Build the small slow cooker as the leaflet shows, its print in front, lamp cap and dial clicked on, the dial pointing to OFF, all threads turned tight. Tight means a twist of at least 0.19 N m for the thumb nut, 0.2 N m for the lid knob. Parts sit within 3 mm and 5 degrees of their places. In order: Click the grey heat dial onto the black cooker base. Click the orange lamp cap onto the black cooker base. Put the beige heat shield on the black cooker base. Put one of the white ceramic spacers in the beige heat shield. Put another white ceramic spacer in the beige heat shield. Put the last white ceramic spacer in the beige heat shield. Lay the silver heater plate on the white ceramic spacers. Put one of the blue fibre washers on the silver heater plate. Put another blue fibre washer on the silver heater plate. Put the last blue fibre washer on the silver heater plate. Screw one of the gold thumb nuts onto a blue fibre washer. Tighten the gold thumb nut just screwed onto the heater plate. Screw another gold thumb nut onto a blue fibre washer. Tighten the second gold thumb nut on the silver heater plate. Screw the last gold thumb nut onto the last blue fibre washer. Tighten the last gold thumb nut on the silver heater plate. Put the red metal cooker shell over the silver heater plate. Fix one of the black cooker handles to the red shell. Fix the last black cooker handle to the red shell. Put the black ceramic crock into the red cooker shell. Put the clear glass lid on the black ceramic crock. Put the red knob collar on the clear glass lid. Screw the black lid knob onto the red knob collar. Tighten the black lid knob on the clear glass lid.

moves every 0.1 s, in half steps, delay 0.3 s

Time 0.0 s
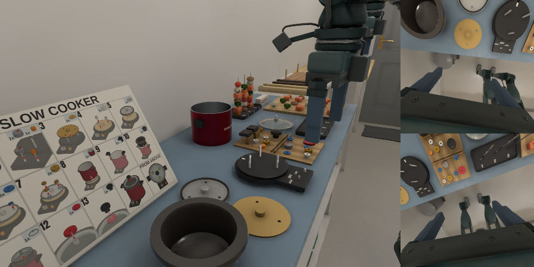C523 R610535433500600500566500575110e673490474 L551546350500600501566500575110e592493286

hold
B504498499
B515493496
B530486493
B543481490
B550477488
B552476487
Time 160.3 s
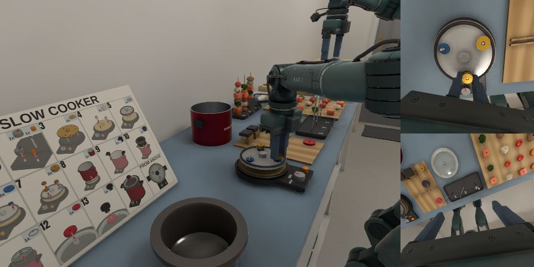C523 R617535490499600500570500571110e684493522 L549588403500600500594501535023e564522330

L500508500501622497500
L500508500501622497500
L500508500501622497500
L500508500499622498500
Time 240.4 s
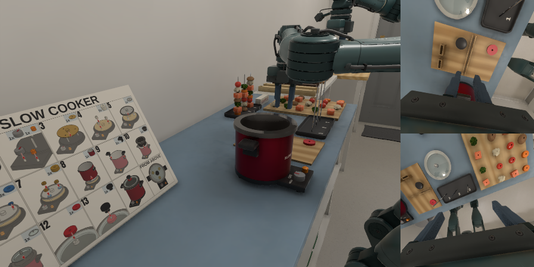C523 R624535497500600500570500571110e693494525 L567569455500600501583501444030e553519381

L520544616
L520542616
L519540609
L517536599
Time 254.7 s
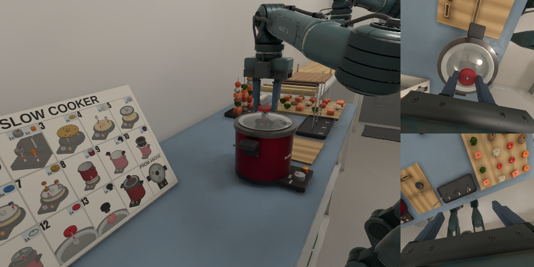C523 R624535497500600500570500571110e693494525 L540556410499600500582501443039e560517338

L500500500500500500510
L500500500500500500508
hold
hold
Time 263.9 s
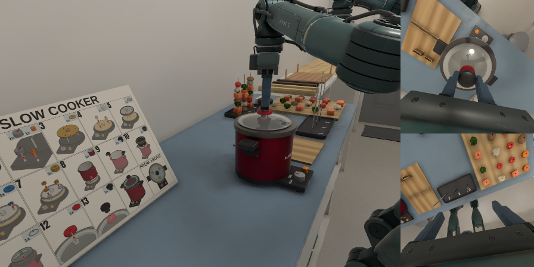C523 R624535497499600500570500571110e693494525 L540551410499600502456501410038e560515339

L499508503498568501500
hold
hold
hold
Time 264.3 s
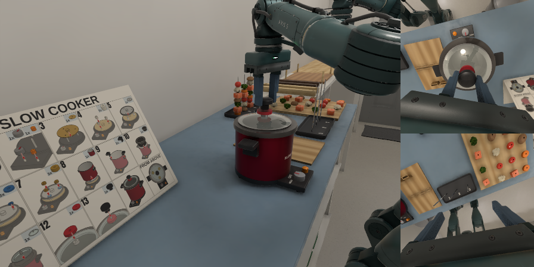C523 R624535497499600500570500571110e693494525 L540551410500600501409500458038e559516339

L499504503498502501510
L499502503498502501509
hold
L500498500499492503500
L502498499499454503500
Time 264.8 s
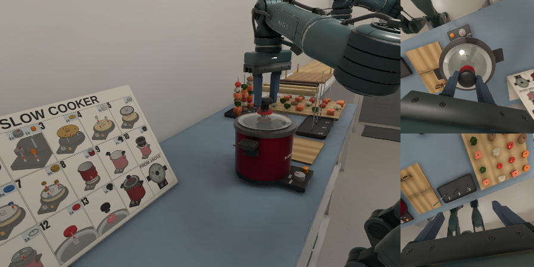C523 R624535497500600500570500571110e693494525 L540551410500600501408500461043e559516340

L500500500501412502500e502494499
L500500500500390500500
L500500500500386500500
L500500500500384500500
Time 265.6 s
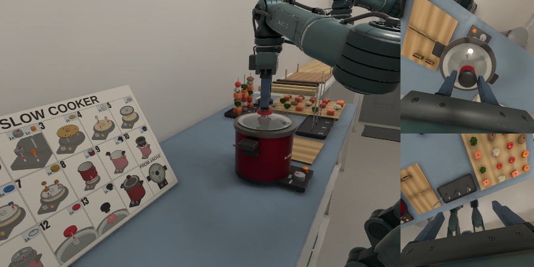C523 R624535497500600500570500571110e693494525 L540551410499600500488500401047e559516340

L500500500500386500500
L500500500501386502500
L500500500501384502500
L500500500501384502500e502494499
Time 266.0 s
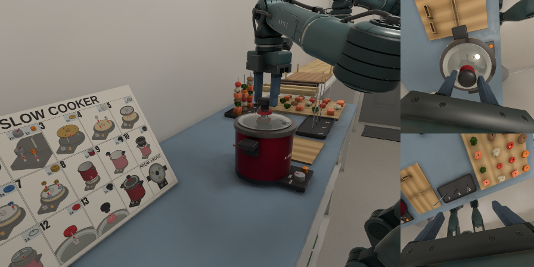C523 R624535497500600500570500571110e693494525 L540551410499600500566501424047e559515340

L500500500500386500500
L500500500502386499500
L500500500503386501500
L500500500501386502500
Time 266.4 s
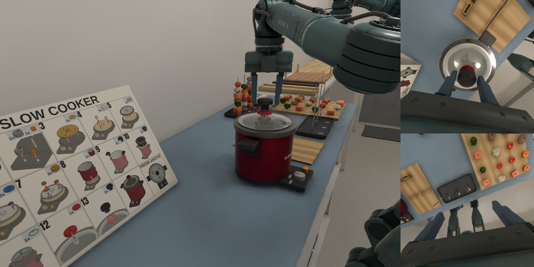C523 R624535497500600500570500571110e693494525 L540551410499600500600501509047e559515339

L500500500500386500500
L500500500500386500500e502492499
L500500500500384500500
L500500500501386502500
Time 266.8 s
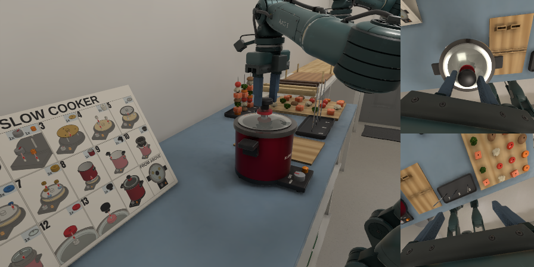C523 R624535497500600500570500571110e693494525 L540551410499600500569501572047e559515339

L500502500501386502500
L500500500503384501500
L500500500502386499500
L500500500500386500500
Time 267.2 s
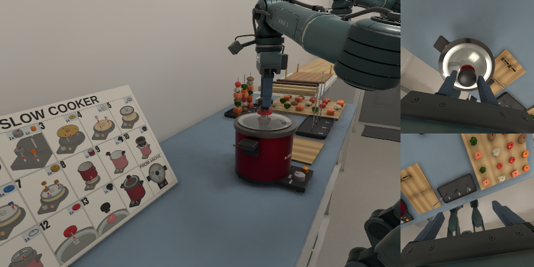C523 R624535497500600500570500571110e693494525 L540551410498600500482500598047e559515339

L500500500500386500500
L500500500501386502500e502494499
L500500500501392502500
L500500500500430500500
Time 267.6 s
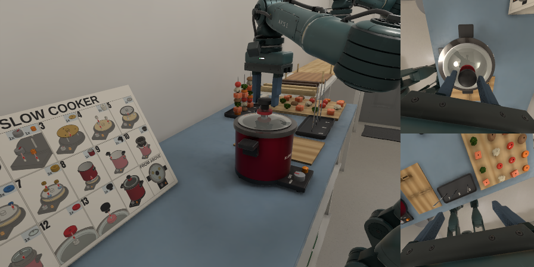C523 R624535497500600500570500571110e693494525 L540551410499600500421499561047e559515339

hold
L500500500500496500500
hold
hold
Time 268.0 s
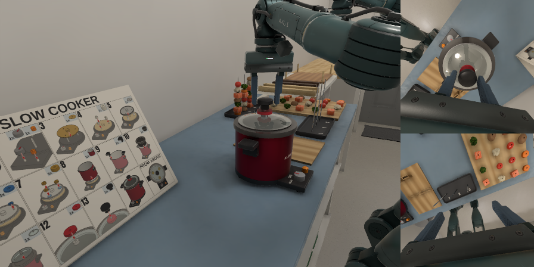C523 R624535497500600500570500571110e693494525 L540551410499600500400499504047e559514339

L499500498
L498500497500500500460
L499500498500500500460
L500500500500500500460
L500500500500500500490
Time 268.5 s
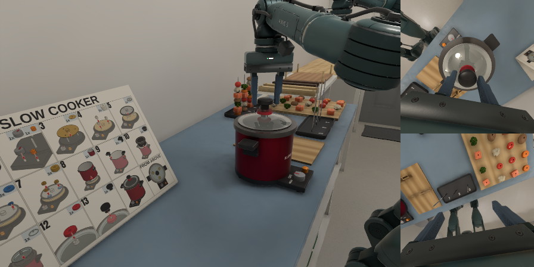C523 R624535497500600500570500571110e693494525 L540551410499600500400499504043e559514339

L500500500500508500490
L500502500500550500490
L500502500500594500500
L500504500499618498500
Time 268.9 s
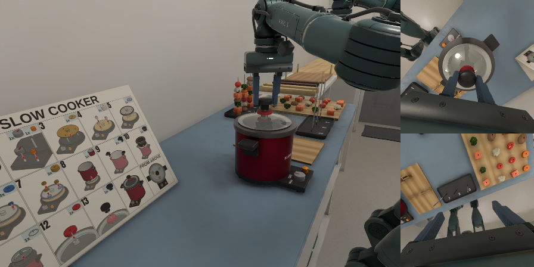C523 R624535497500600500570500571110e693494525 L540551410499600500400499506038e559514339

L500506500499622498500e502498496
L502506499499618498500
L502506499499616498500
L502506499497614499500
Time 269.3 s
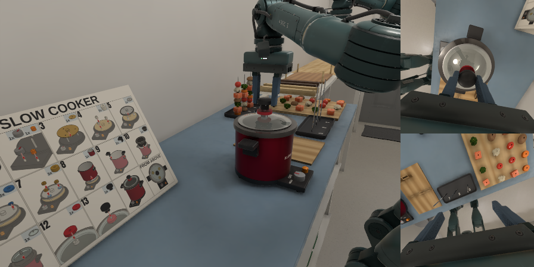C523 R624535497500600500570500571110e693494525 L540551410498600501432498573038e560515339

L502506499497614499500
L502506499497614499500
L502506499497614499500
L501506497497614499500e502494499
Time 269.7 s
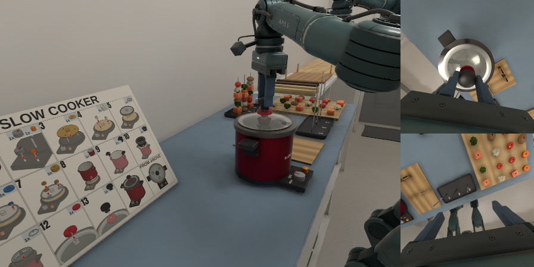C523 R624535497500600500570500571110e693494525 L540551410498600501509499600038e560515339

L501506497496614501500
L501506497496614501500
L501506497496614501500
L499506498496614501500
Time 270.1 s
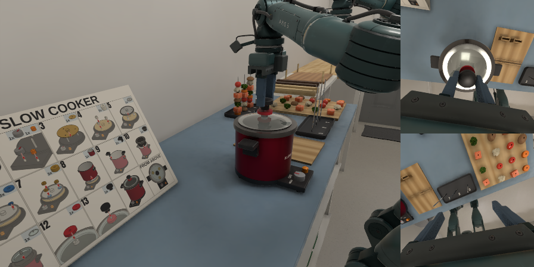C523 R624535497499600500570500571110e693494525 L540551410499600502579500561038e560515338

L499506498497614502500
L498506497498614501500
L498506497498612501500
L498506497498612501500e502496499
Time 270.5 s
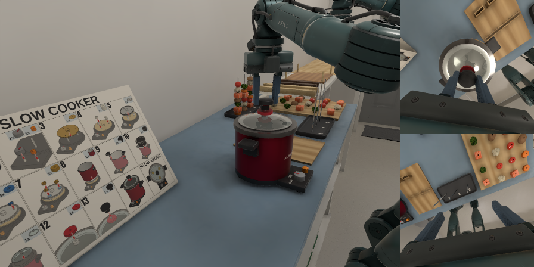C523 R624535497499600500570500571110e693494525 L540551410500600501598500483038e559516339

L499506498498614501500
L497506499498614501500
L497506499500614500500
L497506499500614500500
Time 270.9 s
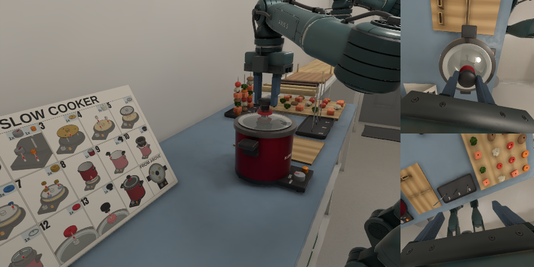C523 R624535497499600500570500571110e693494525 L540551410499600500554501416038e559515339

L497506499500614500500
L497506499500614500500e502498499
L498506501500614500500
L498506501500614500500
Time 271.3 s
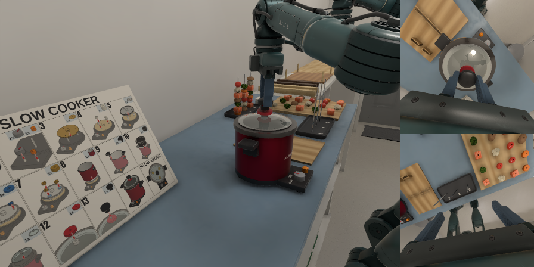C523 R624535497499600500570500571110e693494525 L540551410499600501465500406038e559516339

L498506501497606499500
L498506501498568501500
L498506501500526500500
hold
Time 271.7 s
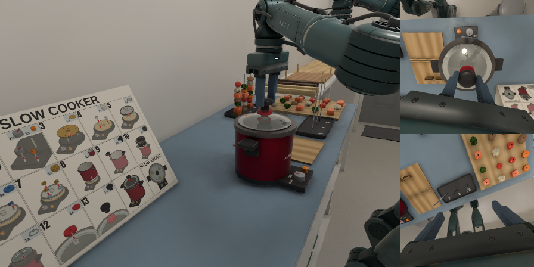C523 R624535497499600500570500571110e693494525 L540551410499600501413499451038e559516339

hold
L500504500500500500510
L500502500
hold
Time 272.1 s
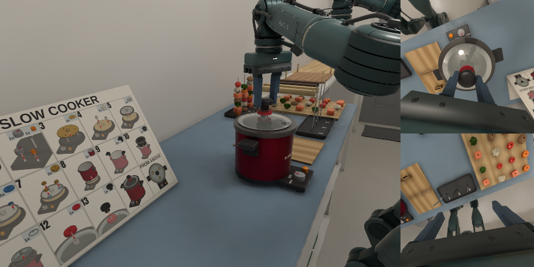C523 R624535497499600500570500571110e693494525 L540551410499600501408499462038e559516339

L500498500500490500500
L500498500500452500500
L498498501500412500500e502494499
L498500501500390500500
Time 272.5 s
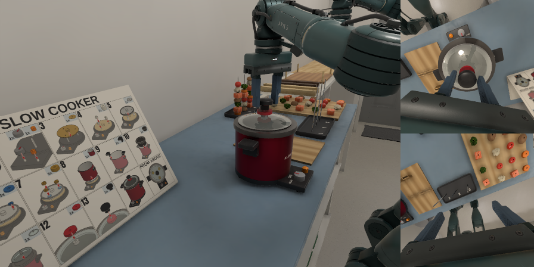C523 R624535497500600500570500571110e693494525 L540551410499600501408499460048e559516339

L500500500501384502500
L501500502501386502500
L500500500500386500500
L500500500500386500500e502492499
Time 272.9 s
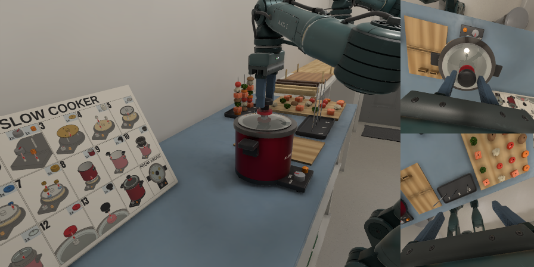C523 R624535497500600500570500571110e693494525 L540551410499600501458500409048e559516339

L500500500500384500500
L500500500501384502500
L500502500500386500500
L500500500500386500500
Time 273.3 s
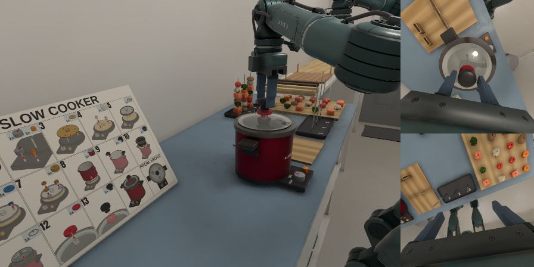C523 R624535497500600500570500571110e693494525 L540551410499600500549501413048e560515339

L500500500500386500500
L500500500501384502500
L500500500501384502500
L500500500500386500500e502492499
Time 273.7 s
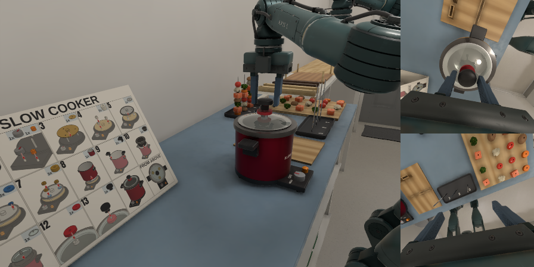C523 R624535497500600500570500571110e693494525 L540551410499600500594501467048e559515339

L500500500500386500500
L500500500501386502500
L502500499501384502500
L500500500503384501500
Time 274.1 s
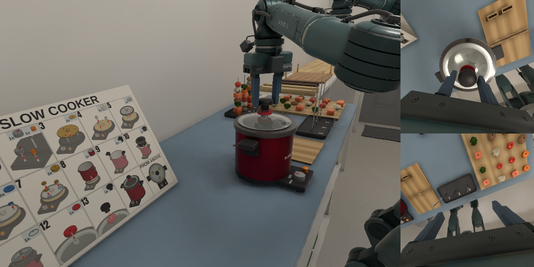C523 R624535497500600500570500571110e693494525 L540551410499600500588501548048e559515339

L500500500502386499500
L500500500500386500500
L500500500500384500500
L500500500501384502500e502494499
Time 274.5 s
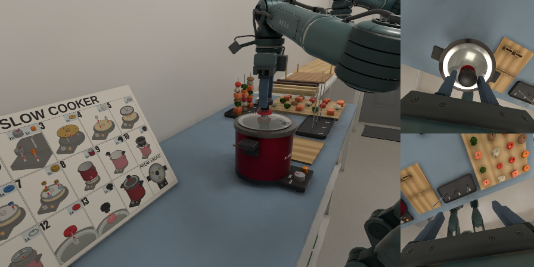C523 R624535497500600500570500571110e693494525 L540551410499600500523500597048e560515339

L500500500501386502500
L500500500501386502500
L500502500500386500500
L500500500502384499500
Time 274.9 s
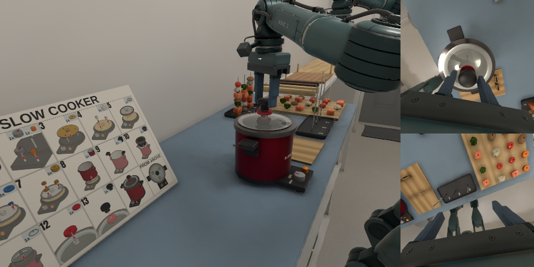C523 R624535497500600500570500571110e693494525 L540551410498600500443499582048e560515339

L500500500503392501500
L500500500501432502500e502494499
L500500500500474500500
hold
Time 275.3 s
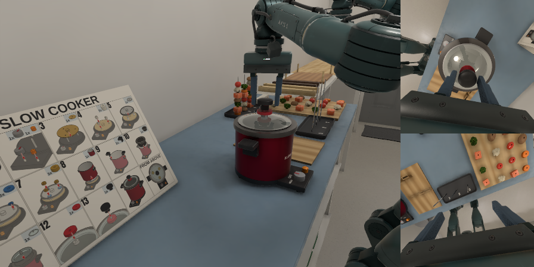C523 R624535497500600500570500571110e693494525 L540551410499600501401499514048e560515339

hold
L500500500500502500460
L500500500500500500460
L500500500500500500460
L500500500500500500461
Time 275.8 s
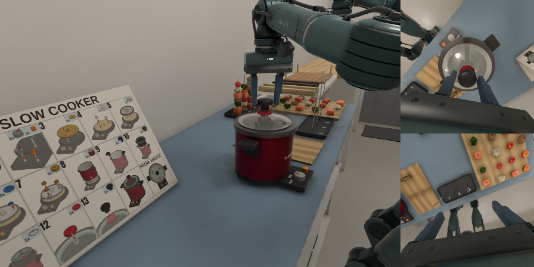C523 R624535497500600500570500571110e693494525 L540551410499600501400499503048e560514339

L500500500500508500500
L500502500498550501500
L500504500498594501500
L500506500499618498500
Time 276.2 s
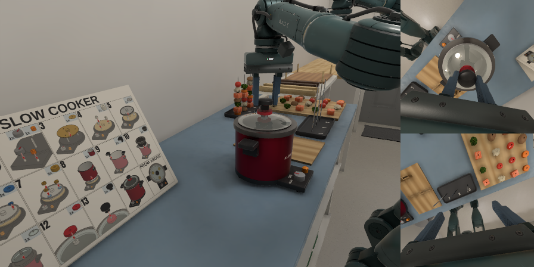C523 R624535497500600500570500571110e693494525 L540551410499600501400499503038e560514339

L500506500499622498500
L502506499498620501500e502496499
L502506499497616499500
L502506499497616499500
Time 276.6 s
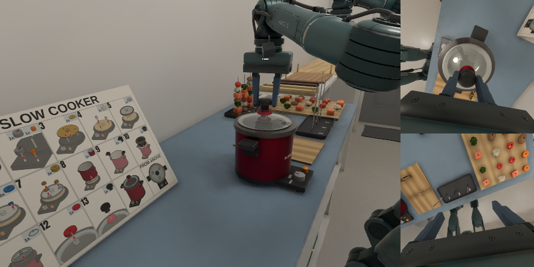C523 R624535497499600500570500571110e693494525 L540551410499600501424499565038e559515339

L502506499497616499500
L502506499497614499500
L501506497497614499500
L501506497497614499500
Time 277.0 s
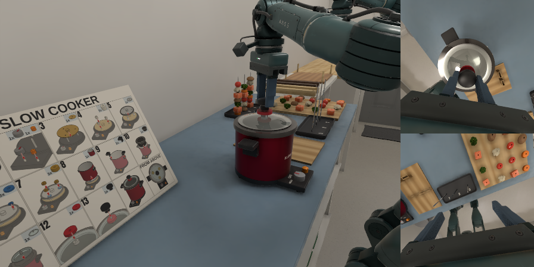C523 R624535497500600500570500571110e693494525 L540551410498600501508499600038e560515339

L501506497497614499500e502496499
L501506497496614501500
L501506497496614501500
L501506497496614501500
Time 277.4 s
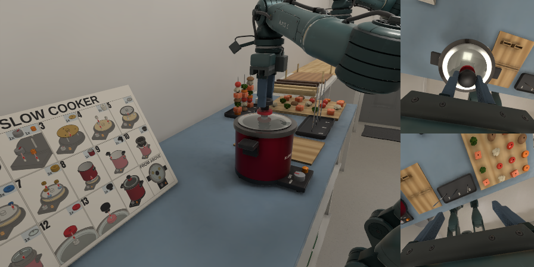C523 R624535497500600500570500571110e693494525 L540551410499600502572500570038e560515339

L499506498497614502500
L499506498497614502500
L499506498498614501500
L499506498498616501500e502498496
